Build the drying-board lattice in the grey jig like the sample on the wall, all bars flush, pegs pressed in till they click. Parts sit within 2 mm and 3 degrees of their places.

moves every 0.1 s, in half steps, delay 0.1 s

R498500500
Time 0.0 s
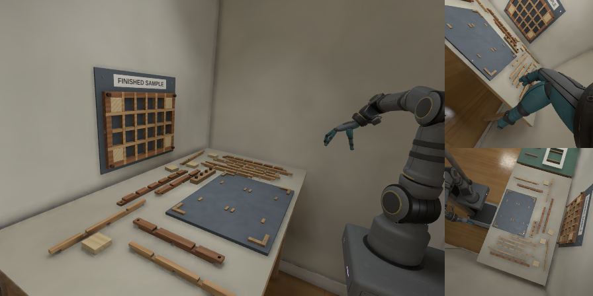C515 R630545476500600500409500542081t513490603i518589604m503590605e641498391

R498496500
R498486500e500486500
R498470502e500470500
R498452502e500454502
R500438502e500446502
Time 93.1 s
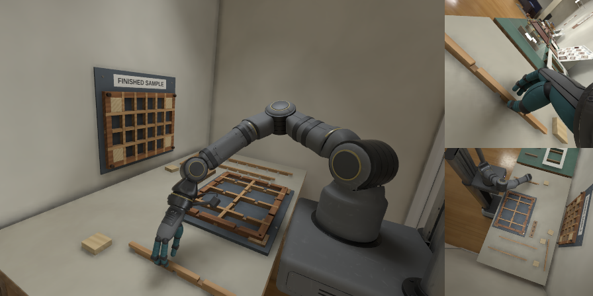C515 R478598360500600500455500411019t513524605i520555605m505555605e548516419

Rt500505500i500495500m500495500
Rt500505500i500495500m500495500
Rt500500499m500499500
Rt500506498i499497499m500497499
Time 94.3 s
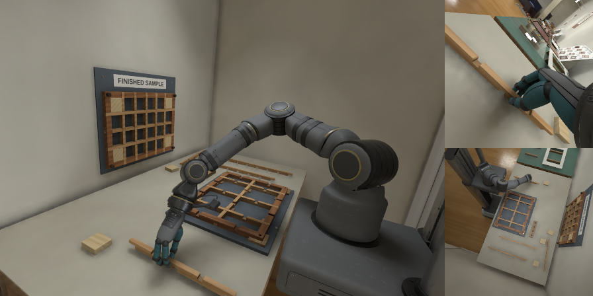C515 R478598360500600500455500411007t513530604i521549605m505549605e548515419

R500438502500512498500
R498462502500512498500
hold
R498492500
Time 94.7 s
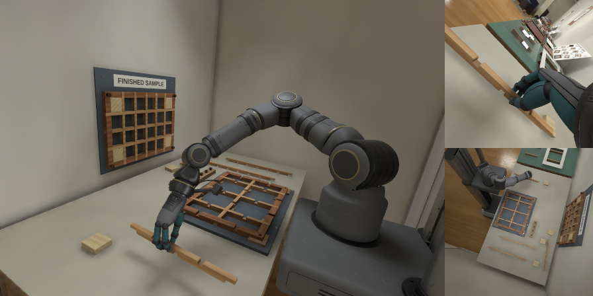C515 R478588360500600500450501413007t513530604i521549605m505549605e551508418

R500496500498502500500
hold
hold
hold
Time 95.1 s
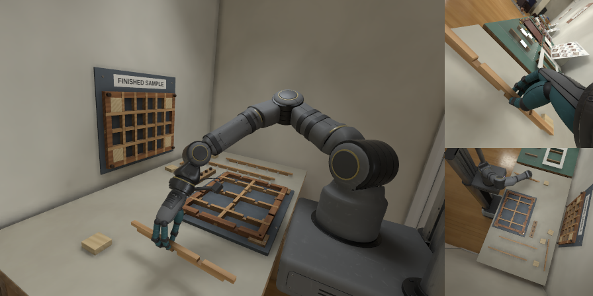C515 R478587360500600500448500414007t513530604i521549605m505549605e551507418

B500494500
B500484500
B499473500
B499462500
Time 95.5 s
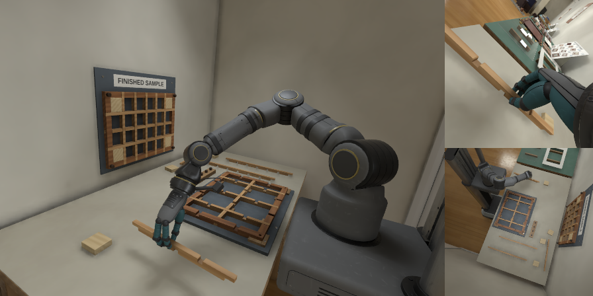C515 R479587362501600500448500414007t513530604i521549605m505549605e552507421

B499453500
B499445500
B499438500
B499433500
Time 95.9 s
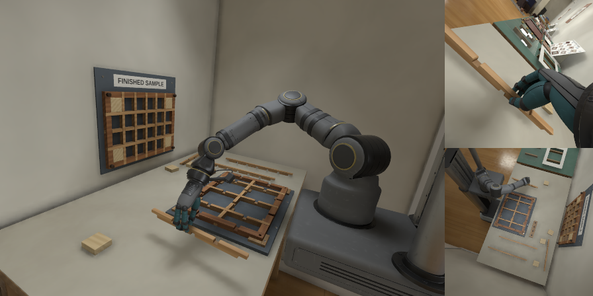C515 R488587379500600500448500414007t513530604i521549605m505549605e561507438

B499431500
R500500502 B499431500
B499433500
B498437500
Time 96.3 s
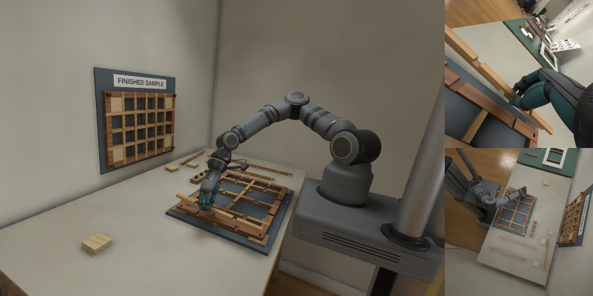C515 R500587405500600499448500414007t513530604i521549605m505549605e573507463

B498443500
B499450500
B500459500
Ri498491497m500492496 B500469500
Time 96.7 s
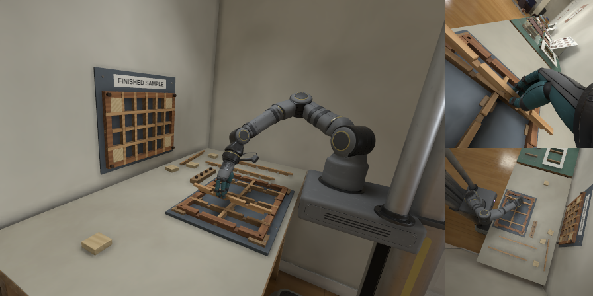C515 R511587427500600499448500414007t513530604i521549605m505549605e584507485

B499480500
hold
hold
R497500496502500500500
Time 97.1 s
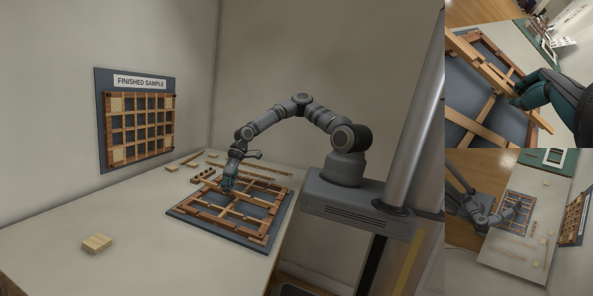C515 R516587435500600499448499414007t513530604i520549605m505549605e589507493

hold
hold
hold
hold
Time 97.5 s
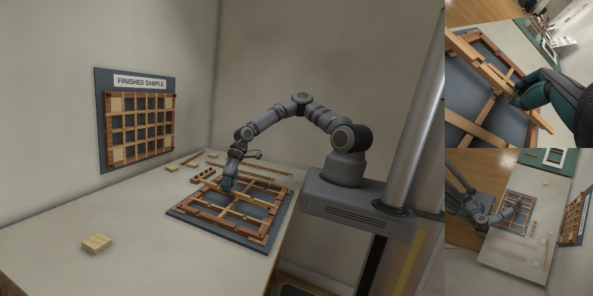C515 R515587435500600500448500414007t513530604i520549605m505549605e588507493

R503516506
R503532510
R503532510
hold
R500506502500500502500
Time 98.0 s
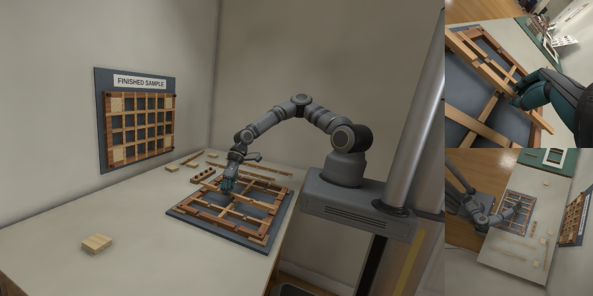C515 R516590436500600500448500414007t513530604i520549605m505549605e588508493

hold
hold
hold
hold
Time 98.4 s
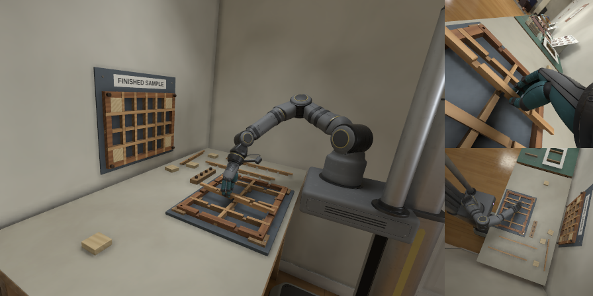C515 R516591436500600500448500414007t513530604i520549605m505549605e588509493

R502512500501500506500
R502520500500500512500
R502524500500500514500
R502518500501496510500
R502510502501488506500
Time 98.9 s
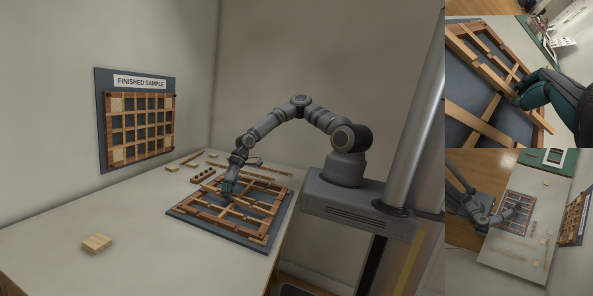C515 R516594436495600500448498414007t513530604i520549605m505549605e588509494

R502506500500478502500
R500502502500472502500
R500502502500470500500
R500504500500484498500
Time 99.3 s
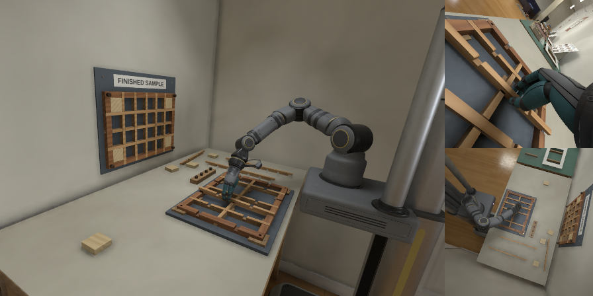C515 R516595436492600500457497410007t513530604i520549605m505549605e588513495

R498510500497498496500
R498512500497510492500
R498512502497514490500
R498512502497512490500
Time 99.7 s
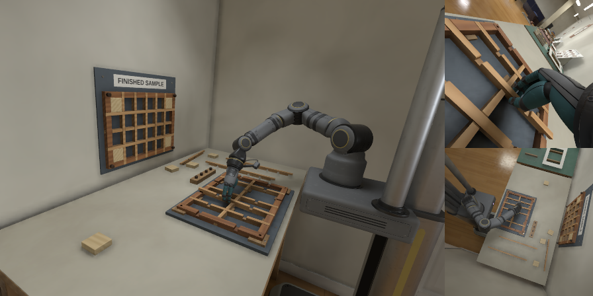C515 R516597436494600499462497408007t514530604i520549606m505549605e588517496

R500512502497510490500
R500510500
hold
hold
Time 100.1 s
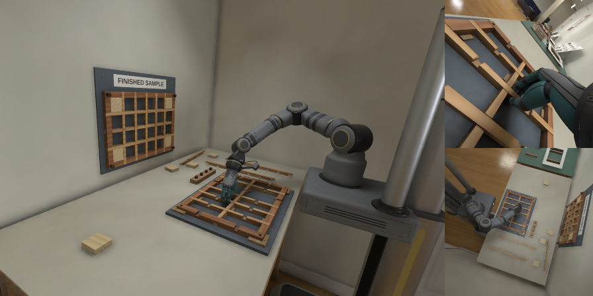C515 R516599436499600497456497410007t513530604i520549606m505549605e586517495

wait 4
Rt500508497i499495498m500496498
Rt500501500i500499500m500499500
Rt500499500i500501500m500501500
Rt500499500i500502500m500502500
R500498502t500498500i500503500m500503500
R500492502t500498500i500503500m500503500
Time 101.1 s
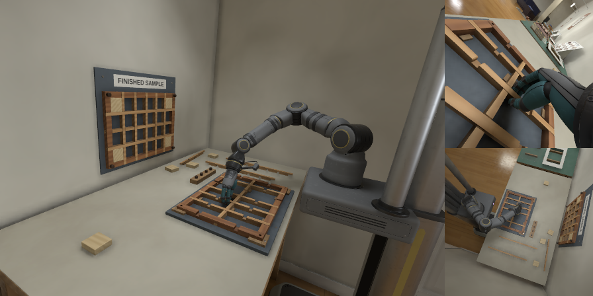C515 R516599436500600497455497411011t513527605i521550606m506550605e586517495

R503470506500502500500t500496500i500504500m500504500
R506452515500508500500t500499500i500502500m500502500
R516448540500520500500t500495500i500505500m500505500
R527458565500534500500
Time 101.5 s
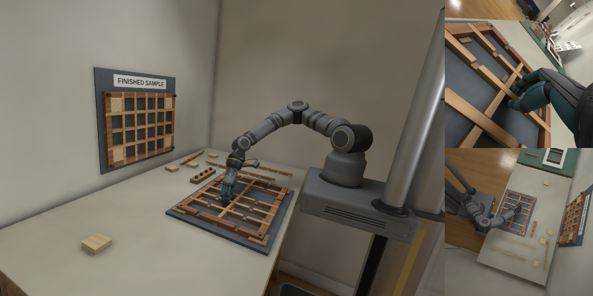C515 R516595436500600497454497411017t512524605i521554606m506554605e588515495

R532474584500542500500
R534486594500546500500e579460513
R530496597500548500500e574466510
R526498599500548498500
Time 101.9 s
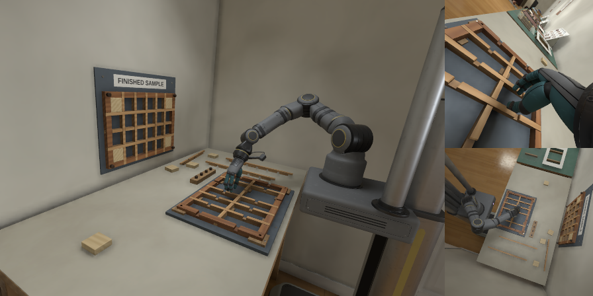C515 R520590448499600498437497422025t512521605i521558606m506558605e599507498

R523500602502548498500i499500500
R519500604502548498500
R515500605502548500500
R511500607502548500500
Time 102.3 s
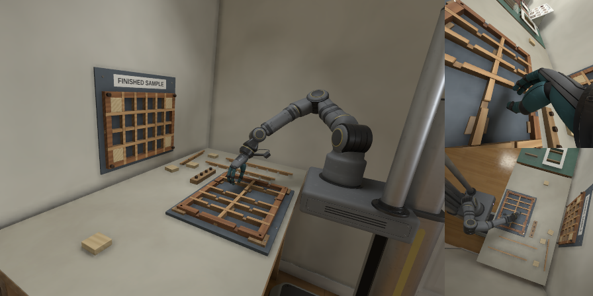C515 R524590464499600498419498442025t512520605i520558606m506558605e609502498

R507500608500548500500
R502498611500548500500
R498500613502548498500
R494498616502548498500
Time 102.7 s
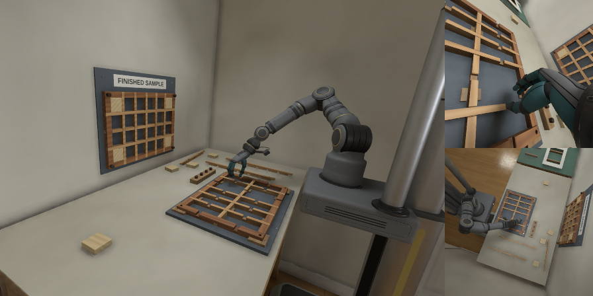C515 R526590481499600499406498466025t512520605i520558606m506558605e614498497

R490500617502546498500
R488498617502548500500
R485500619502548500500
R481498622502548500500
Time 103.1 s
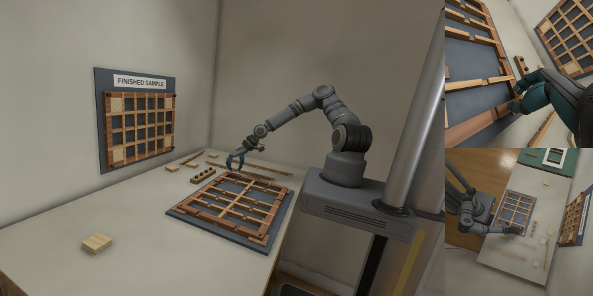C515 R525590500500600499400500491025t512520605i520558606m506558605e613496496

R475498623502548500500
R471498621500546500500
R471498609502542500500
R475500592502534500500
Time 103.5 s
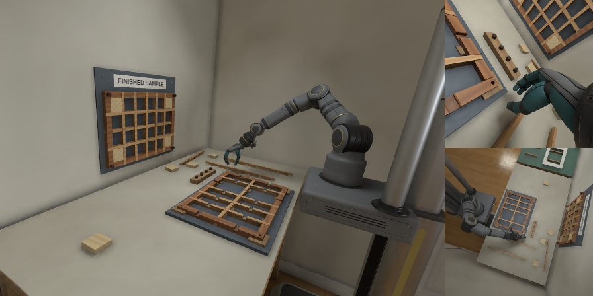C515 R521590520500600499402500518025t512520605i520558606m506558605e607497495

R484500559502522500500
R492500531
R497500510
hold
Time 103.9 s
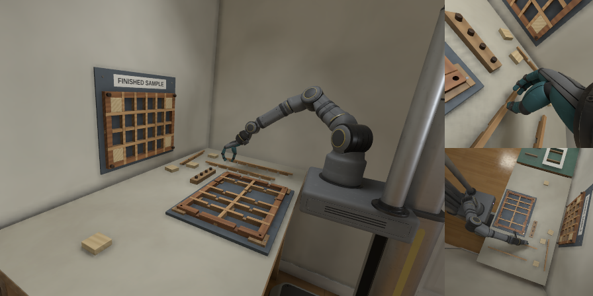C515 R518590532500600500406500533025t512520605i520558606m506558605e601500495

hold
B501500500
B508497500
B520492500
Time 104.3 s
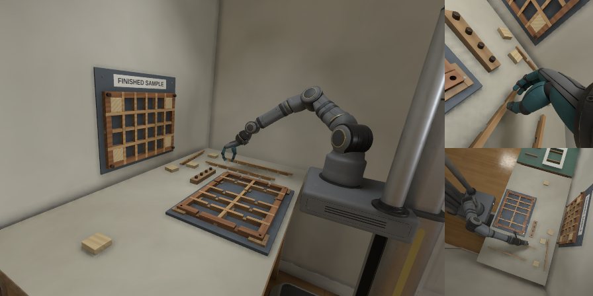C515 R518590532500600500406500533025t512520605i520558606m506558605e601500495

B534487500
B546483500
B553480500
B556478499
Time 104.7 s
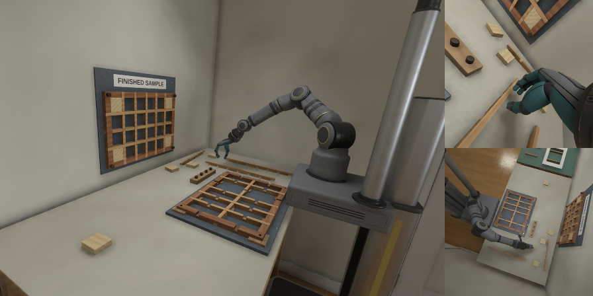C515 R506590544500600500406500533025t512520605i520558606m506558605e592500505

B555479499
B549482500
B539486500
B525490500
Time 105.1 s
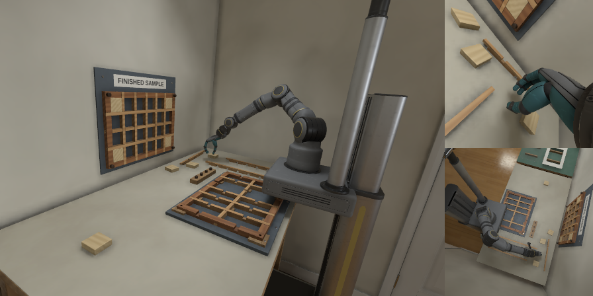C515 R490590561500600500406500533025t512520605i520558606m506558605e575500522

B511495500
hold
hold
hold
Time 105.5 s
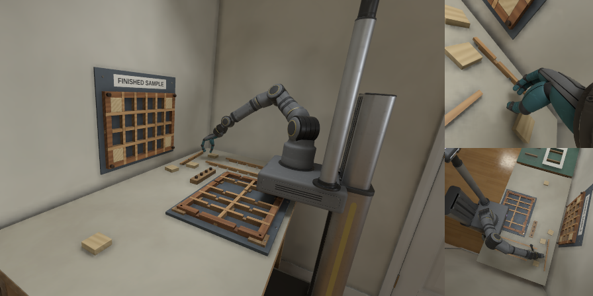C515 R487590565500600500406500533025t512520605i520558606m506558605e570500528

hold
hold
hold
R479500509
R456500520
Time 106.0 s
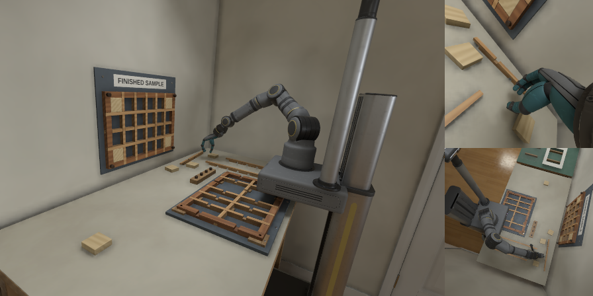C515 R487590565500600500406500533025t512520605i520558606m506558605e570500528

R428502534
R411504543500502500500
R413510541
R428518532502502500500
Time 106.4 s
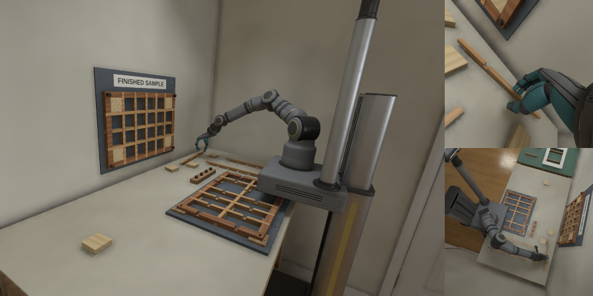C515 R476590570500600499406500534025t512520605i520558606m506558605e564507529

R454522521
R477520511
R493514505
hold
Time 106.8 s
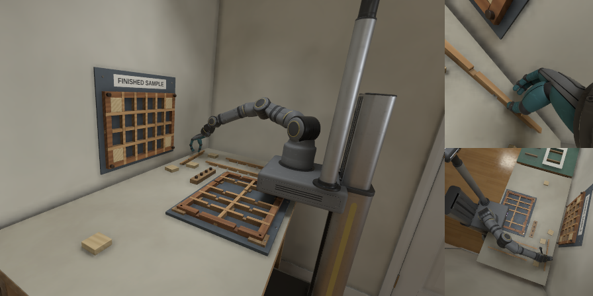C515 R468594573501600500406501534025t512520605i520558606m506558605e555517528

hold
hold
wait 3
R500518502t500503500i500498500m500499500
R500536502t501507499i500496499m500497499
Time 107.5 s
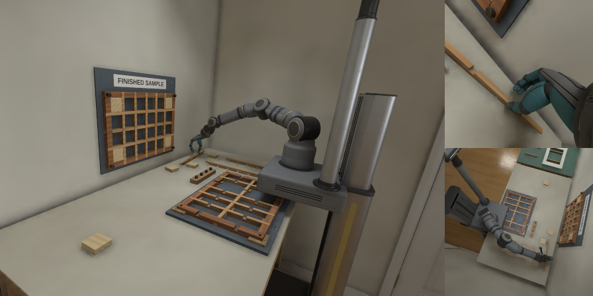C515 R468594573500600500406500534025t512520605i520558606m506558605e555518528

R500544502498500500500t500505500i500494500m500495500
R502538500t500504500m500495500
R502524500t500503500i500496500m500496500
R500512500t500504500i500494500m500495500
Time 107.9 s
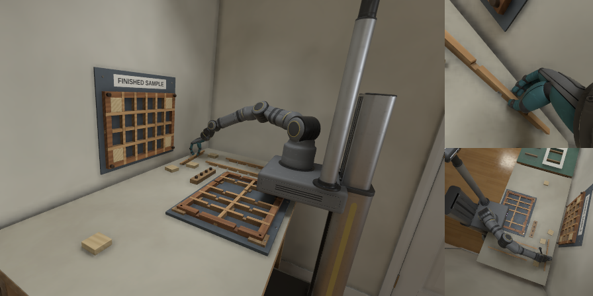C515 R468600574500600500406500534015t513526604i520553606m506554605e554522528

Rt500504500m500495500
Rt500502500i500498500m500495500
Rt500503499i500497499m500499499
Rt501509497i499495498m499497498
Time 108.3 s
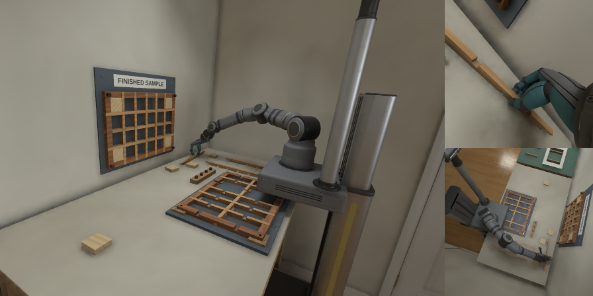C515 R468601574500600500406500534009t513528605i520549606m506549605e554524528

Rt501515495i499492497m499495497
Rt502517494i498491497m499494497
R500484500m500493497
R500458500
R506432487500506500500
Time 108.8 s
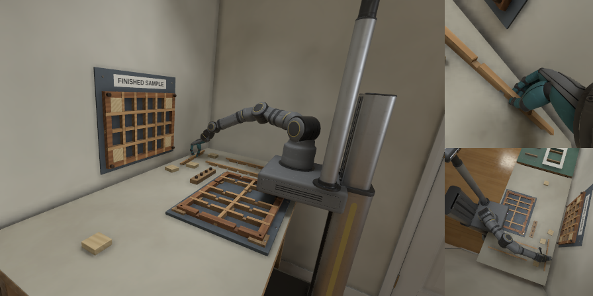C515 R468601574500600500406500534007t513529604i520549606m505549605e554523528

R519418463500518500500
R532426439500532500500
R543450419500542500500
R548476412500548498500
